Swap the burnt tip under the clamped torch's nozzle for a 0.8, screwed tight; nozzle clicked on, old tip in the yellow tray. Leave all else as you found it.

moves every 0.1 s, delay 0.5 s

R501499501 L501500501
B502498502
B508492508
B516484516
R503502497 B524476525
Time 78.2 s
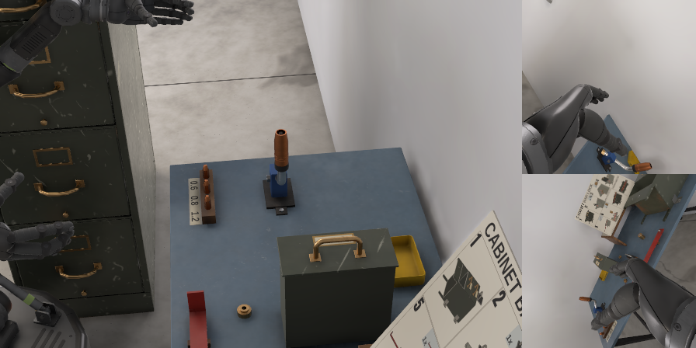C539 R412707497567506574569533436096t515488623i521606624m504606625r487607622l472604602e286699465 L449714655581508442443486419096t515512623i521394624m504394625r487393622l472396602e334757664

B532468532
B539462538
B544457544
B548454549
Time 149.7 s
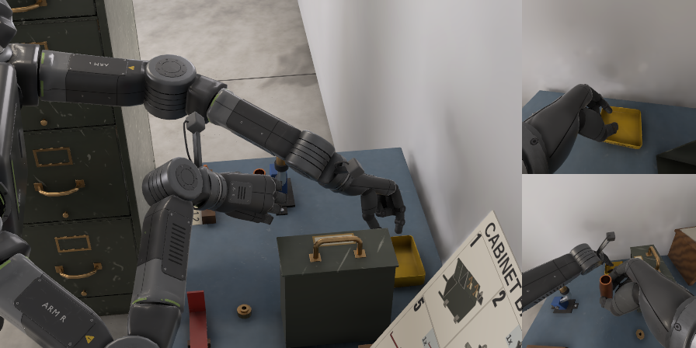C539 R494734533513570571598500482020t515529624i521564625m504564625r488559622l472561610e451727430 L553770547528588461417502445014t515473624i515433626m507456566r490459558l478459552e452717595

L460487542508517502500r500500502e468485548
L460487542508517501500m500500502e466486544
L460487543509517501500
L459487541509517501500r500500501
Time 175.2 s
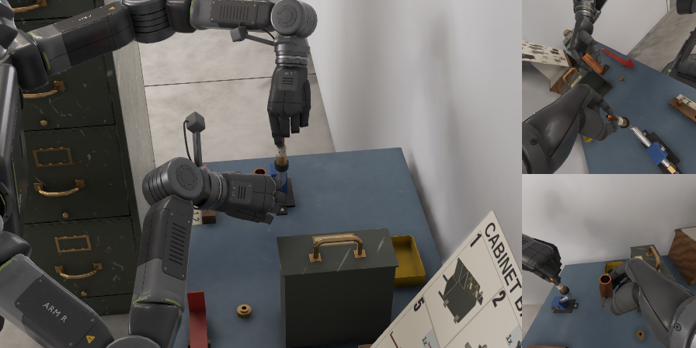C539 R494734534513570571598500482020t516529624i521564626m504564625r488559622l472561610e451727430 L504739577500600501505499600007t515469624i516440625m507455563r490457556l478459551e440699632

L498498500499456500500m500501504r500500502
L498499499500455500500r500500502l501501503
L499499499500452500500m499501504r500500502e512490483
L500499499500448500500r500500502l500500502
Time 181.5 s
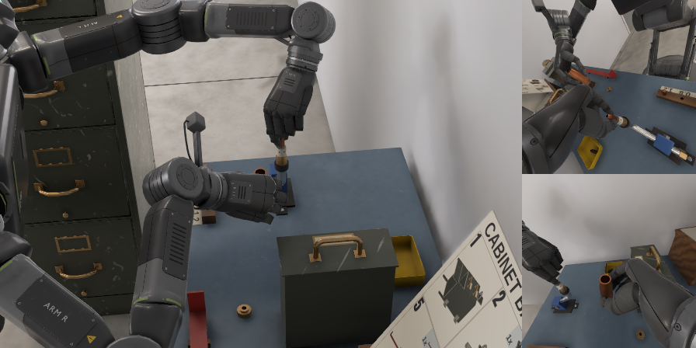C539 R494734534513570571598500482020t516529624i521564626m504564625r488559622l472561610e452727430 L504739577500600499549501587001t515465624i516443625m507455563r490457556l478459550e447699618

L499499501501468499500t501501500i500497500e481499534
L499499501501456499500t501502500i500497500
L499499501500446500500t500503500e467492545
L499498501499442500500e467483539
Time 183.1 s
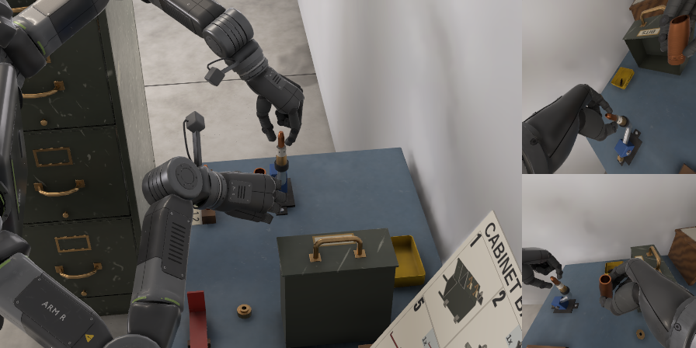C539 R494734534513570571598500482020t516529624i521564626m504564625r488559622l472561610e451727430 L504739577500600500406500533008t514470624i516437625m506458570r490461563l478460557e427680642

L499499500500436500500r500499501
L498498499500436500500e525506446
L498500500500436501500
L498500500500437501500e518516452
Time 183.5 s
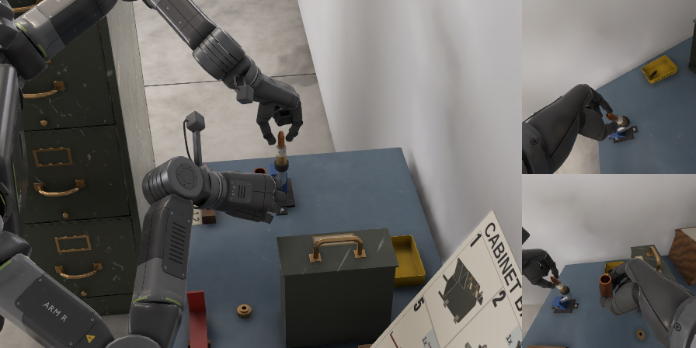C539 R494734534513570571598500482020t516529624i521564626m504564625r488559622l472561610e452727430 L504739577500600500407500463008t514470624i515437625m506458573r490461565l478461559e434677632

L498499500500440500500t501501500
L498499500500447500500e510510458
L498499501500464500500e506505468
L500498501500483499500
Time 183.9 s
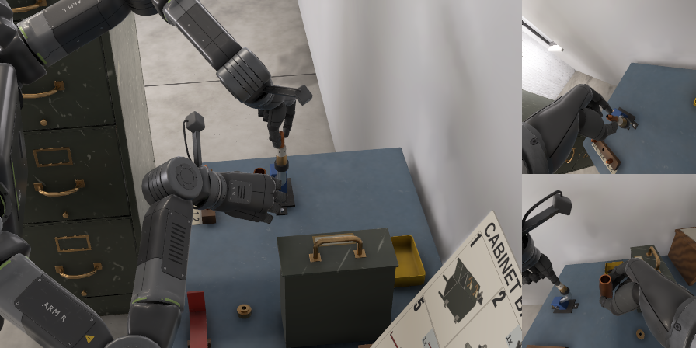C539 R494734533513570571598500482020t516529624i521564626m504564625r488559622l472561610e451727430 L504739577501600500465500406008t514470624i515437625m507457574r490460566l479461560e444676612

L499498501
hold
hold
L499499501500501500500t500495500i500503500
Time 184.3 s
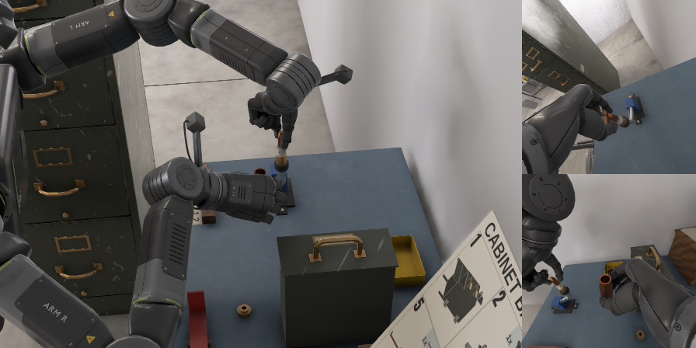C539 R494734533513570571598500482020t516529624i521564626m504564625r488559622l472561610e452727430 L504739577500600500543500410009t515470624i515437625m507457574r490460566l479461560e449682595

L499499501500502500500
L498499501500505500500t500495500i500503500
L498498501500508500500t500495500i500504500
L498498501500513500500t500496500
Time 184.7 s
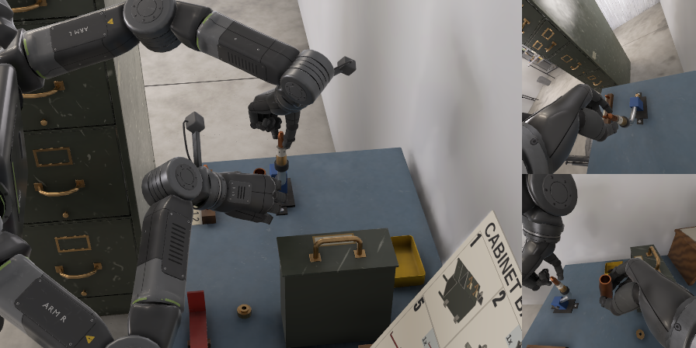C539 R494734534513570571598500482020t516529624i521564626m504564625r488559622l472561610e451727430 L504739577501600500556500417009t515471624i515437625m507457574r490460566l479461560e450682591

L499499501500519500500t500501500i501504501
L499499501500532500500t500496499i501502499
L499499501500544500500t500491497i501507497m500500498r500500498l500500498
L499499501500554500500t501486495i502512495m500500497r500500497l501500497
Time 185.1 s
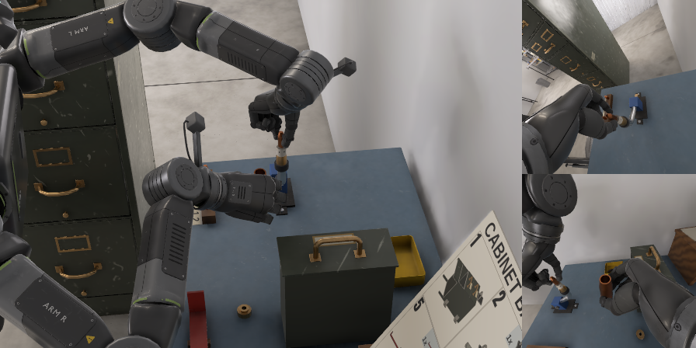C539 R494734533513570571598500482020t516529624i521564626m504564625r488559622l472561610e451727430 L504739577500600500553500415003t515466624i516439625m507457574r490460566l479461560e450681592

L499499501500560500500m500500497
L499498501500562500500t501487496i502512496m500500497r500500497l501499497e478485547
L498498501500563500500m500500497r500500497
L499499501500563500500m500500497l500500498e475497550
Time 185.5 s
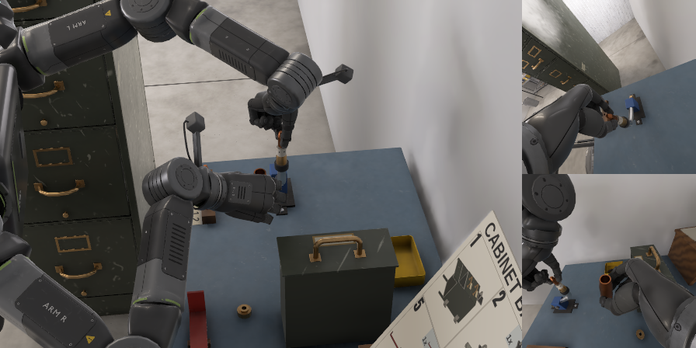C539 R494734533513570571598500482020t516529624i521564626m504564625r488559622l472561610e451727430 L504739577500600501531500405002t516466625i516441626m507457574r490460566l479461560e448678596

L499499500500564500500m500500497r500500497l500500498
L498499501500562500500
L498499501500560500500m500500497r500499497l500499498e475518546
L499499501500554500500
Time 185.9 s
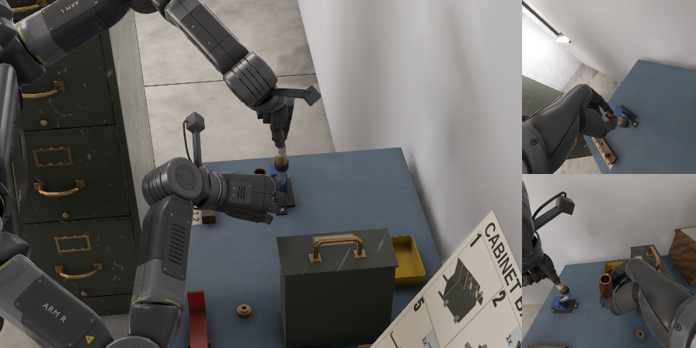C539 R494734533513570571598500482020t516529624i521564626m504564625r488559622l472561610e451727430 L504739577500600500456500410000t515464624i516442625m507457571r490460563l479461556e442671611

L499499500499548500500t501488496m500500497r499499498l500499498
L499499500499544500500
L499499500499543500500
L499498500500544500500m500499499r500499499l500499499e506537508
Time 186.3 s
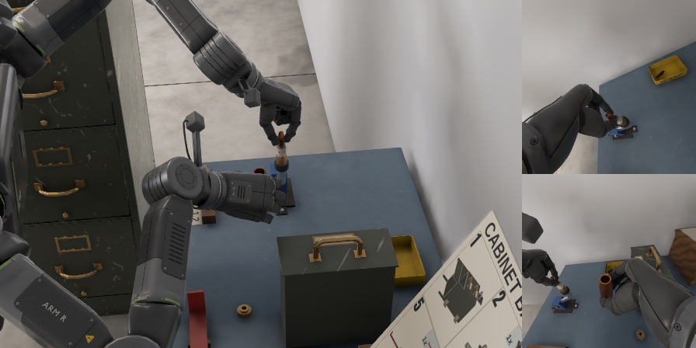C539 R494734534513570571598500482020t516529624i521564626m504564625r488559622l472561610e451727430 L504739577500600501404500472000t515464624i516441625m507457567r491460559l479460554e432672631

L499499500500544500500
L499499500500547500500
L499499500501550500500
L499499500501554500500
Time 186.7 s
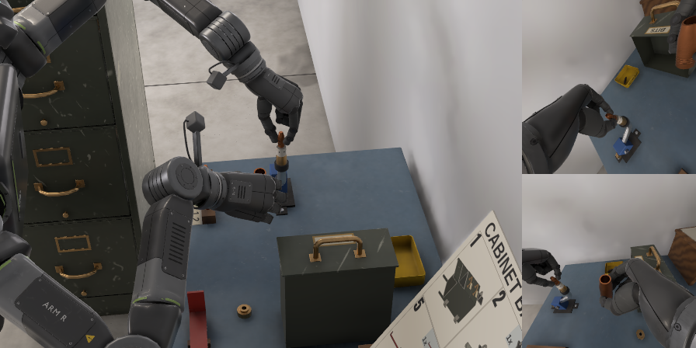C539 R494734534513570571598500482020t516529624i521564626m504564625r488559622l472561610e451727430 L504739577500600500407500538000t515463624i516441625m507456564r490459557l478459552e426680642

L499499499501559500500
L499499499500560500500e536507448
L498499499500555500500
L498498499500541500500
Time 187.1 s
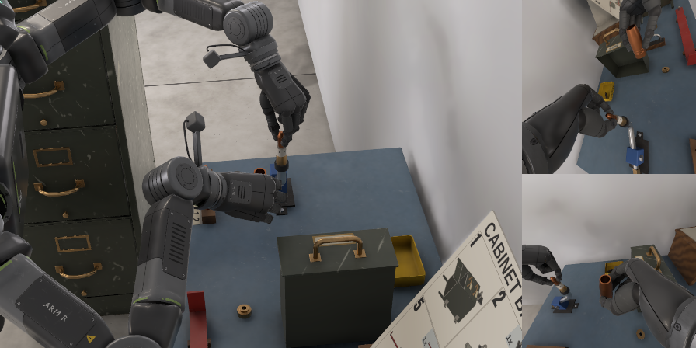C539 R494734534513570571598500482020t516529624i521564626m504564625r488559622l472561610e452727430 L504739577500600500444500583000t515463624i516441625m507456563r490458556l478458551e429693644

L498498499500521500500
L498498500
L498498500501501499500
hold
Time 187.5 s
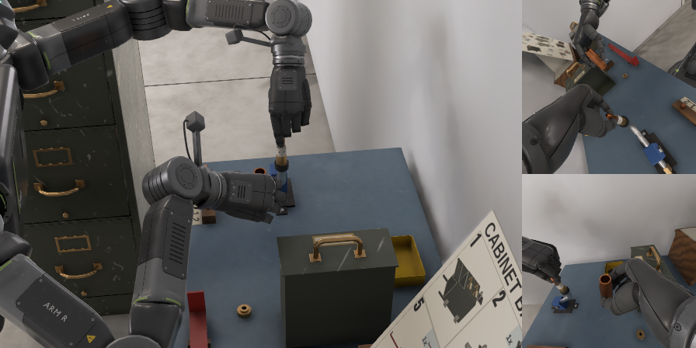C539 R494734534513570571598500482020t516529624i521564626m504564625r488559622l472561610e452727430 L504739577500600500514500599000t515463624i516441625m507456563r490458556l478458551e441700630

Lt503487496r500499500
L498498500501499500500t502491497i501508497
L498498500501495500500t500497499i500502499r499500500
L498499500501491500500t500501500i500499500r500501500
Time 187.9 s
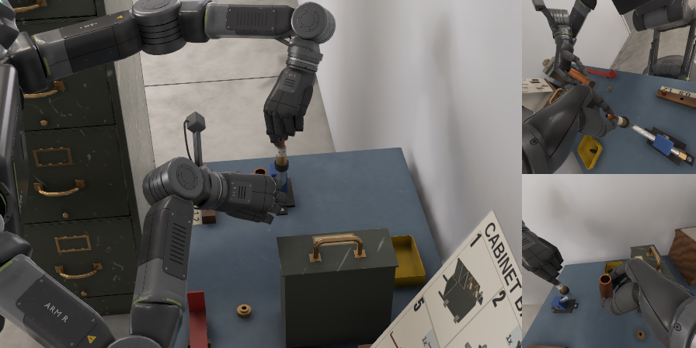C539 R494734534513570571598500482020t516529624i521564626m504564625r488559622l472561610e452727430 L504739577500600499549501587001t515464624i516442625m507456563r490458556l478458551e447699619

L499499501501485499500t500501500i500498500
L499499501501479499500t500501500i500498500e488498523
L499499501501466500500t500501500i499497500
L499499501500455500500t500503500i499496500
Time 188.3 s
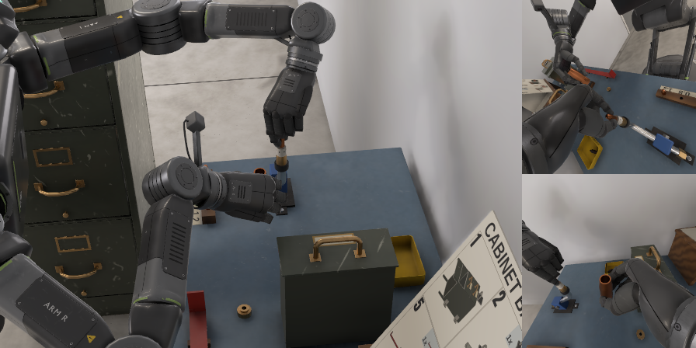C539 R494734534513570571598500482020t516529624i521564626m504564625r488559622l472561610e452727430 L504739577500600499549501587001t515465625i516442625m507456563r490457556l478458551e447699618

L499499501500446499500i500498500e467492545
L499499501499442499500i500499500m500500501r500500501l500500501e467481539
L498498500499446499500i500499500m500500504r500500503l500502504
L498499500499451499500m500501504r500501503l500501503e479473516
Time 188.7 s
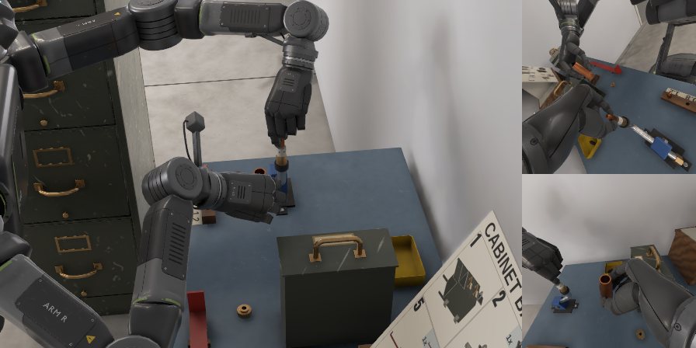C539 R494734534513570571598500482020t516529624i521564626m504564625r488559622l472561610e451727430 L504739577500600500533500594004t514467625i516441625m507456563r490458556l478458551e444700624

L499498499499454499500m499501507r500501507l501502505
L499498499499455499500m499500505r500501505l501500503
L499499499499455500500m500499504r500501504l500500503
L499499499500454500500m500500502r500500502l500500502
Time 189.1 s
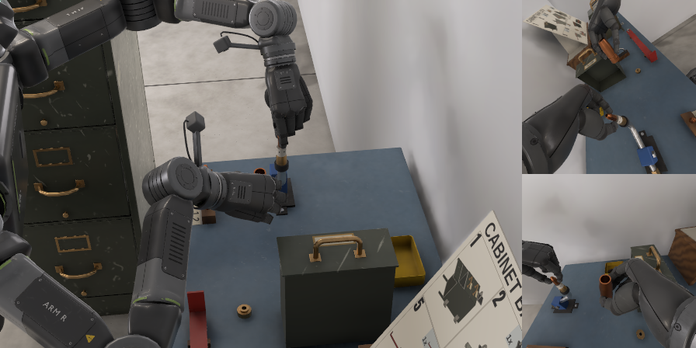C539 R494734534513570571598500482020t516529624i521564626m504564625r488559622l472561610e451727430 L504739577500600501468499595008t514470625i516438625m507455563r490458556l478458551e433696640

L500499500500451500500m500500502r500500502e512489483
L500498500500448500500m500500502l500500501
L500499500499444500500m500500502l500500501
L500498499500440500500m500500502r500500501
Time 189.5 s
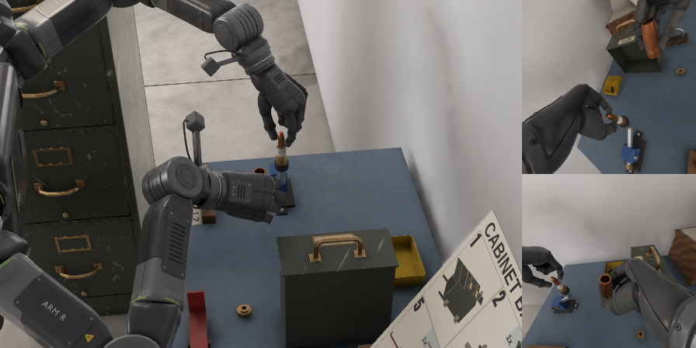C539 R494734534513570571598500482020t516529624i521564626m504564625r488559622l472561610e451727430 L504739578501600500419500558008t514470625i515436625m506457570r490460563l479460556e427685644

L499499499500437500500e529491451
L499499499501436500500e527491446
L498499500500436500500l501501501e526495443
L499498500500436501500
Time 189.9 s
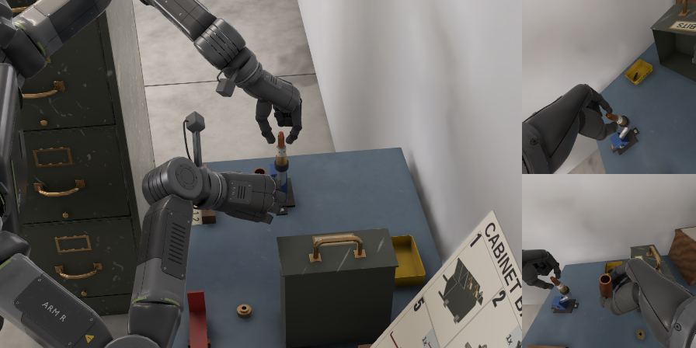C539 R494734534513570571598500482020t516529624i521564626m504564625r488559622l472561610e451727430 L504739577500600500400500499009t514470625i515436625m506456572r490460565l478460558e430680639

L498499500500437501500
L498500500500436501500e518518451
L498500501500441500500e514513456
L498499501500447500500e509510459
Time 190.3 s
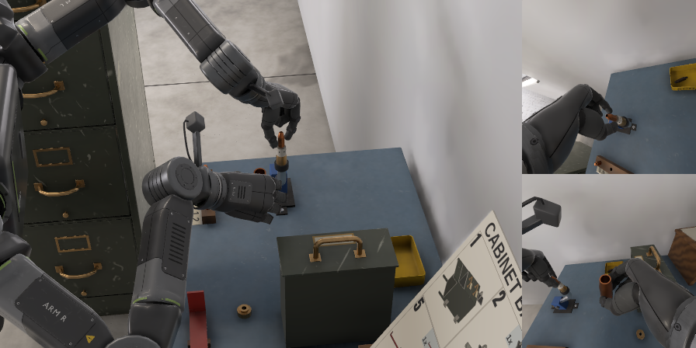C539 R494734534513570571598500482020t516529624i521564626m504564625r488559622l472561610e452727430 L504739577501600499432500427009t514470625i515436625m506457574r490460566l478460559e440676622

L498498500500466500500
Le502502485
hold
L499498502
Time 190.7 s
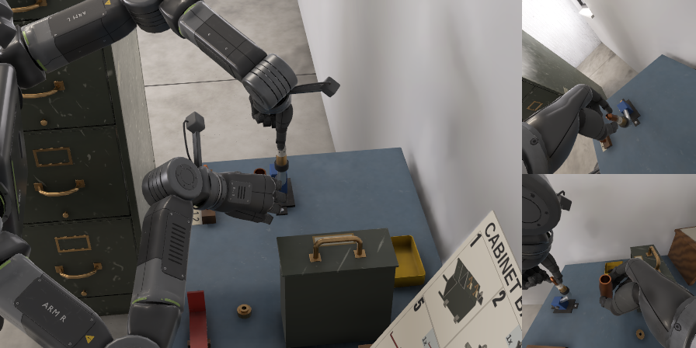C539 R494734533513570571598500482020t516529624i521564626m504564625r488559622l472561610e451727430 L504739577500600500508500400009t514470625i515436625m506457574r490460566l479461560e448679603

hold
Lt501494500i500503501
L499499501500501500500
L499499501500503500500t500494499i500504500
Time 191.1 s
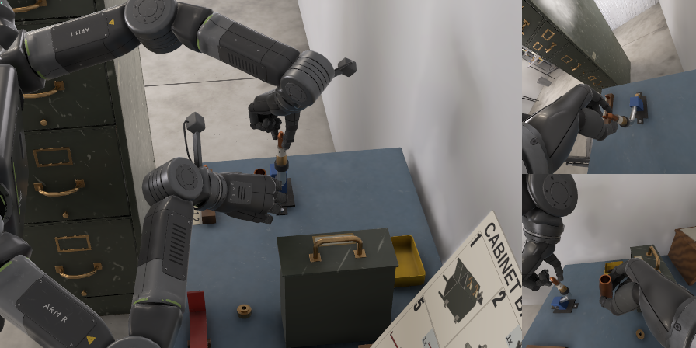C539 R494734533513570571598500482020t516529624i521564626m504564625r488559622l472561610e452727430 L504739577500600500556500417009t514470625i515436625m506457574r490460566l479461560e450682591

L499499501500505499500t500496500i501507500
L498499501499509499500t500500499
L498499501499515500500t500498499i500503499
L499500501500524500500t501492497i501506497m500500499r500500499l500500499
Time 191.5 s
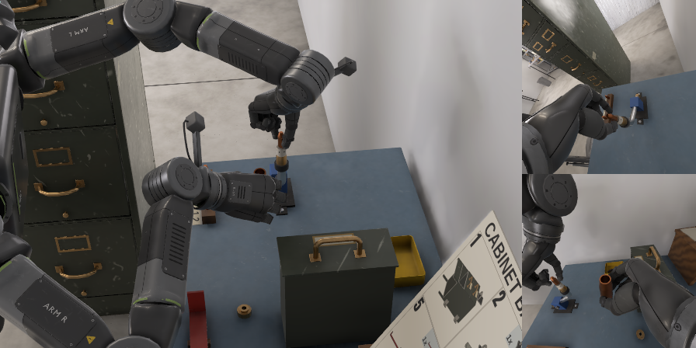C539 R494734533513570571598500482020t516529624i521564626m504564625r488559622l472561610e452727430 L504739577500600500555500417006t515467625i515437626m506457574r490460566l479461560e450682591

L499499500500537500500t501487496i502510495m500500497r500500497l500500497
L499499501500548500500t501486495i502512495l501500497
L499498501500557500500t501487496m500500497r500500497
L499498501500561500500m500500497r500500497l501499497
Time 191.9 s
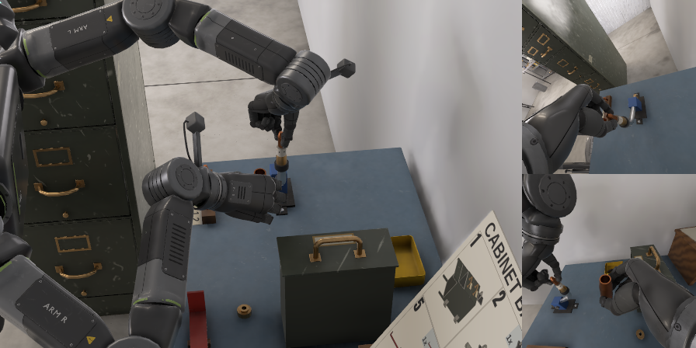C539 R494734533513570571598500482020t516529624i521564626m504564625r488559622l472561610e452727430 L504739577501600500548500412002t515466625i516441627m506456574r490460566l479461560e449680592

L499499501500563500500m500500497
L499499501500563500500m500500497r500500497e477495550
L499499501500563500500m500500497r500500497l500500498
L498499501500562500500e473507551
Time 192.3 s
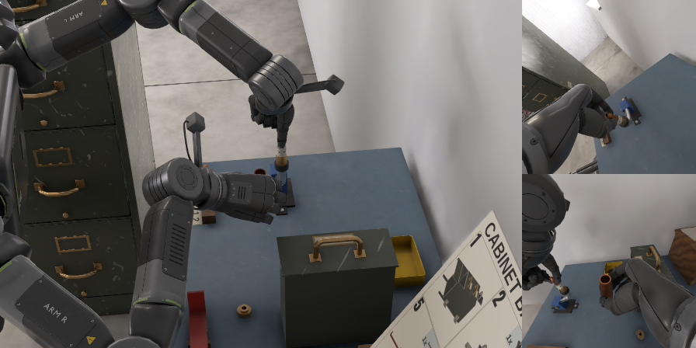C539 R494734533513570571598500482020t516529624i521564626m504564625r488559622l472561610e452727430 L504739577500600500498500400000t515464624i516442625m506456572r490460564l479461557e446675600

L498499500500561500500m500500497r499499497l500500498
L499499500499558500500
L499499500499552500500i502513496m500500497l500499499e482520533
L499499500499546499500
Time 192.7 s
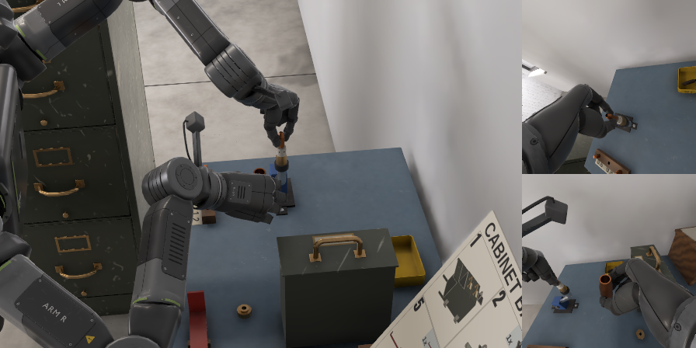C539 R494734534513570571598500482020t516529624i521564626m504564625r488559622l472561610e452727430 L504739577500600500424500435000t515464624i516442625m507456568r491460560l479460554e438670618

L499499500500543499500
L499499500500544500500m500499499r500499499l500499499
L499499499500544500500e507540507
L499499500500545500500
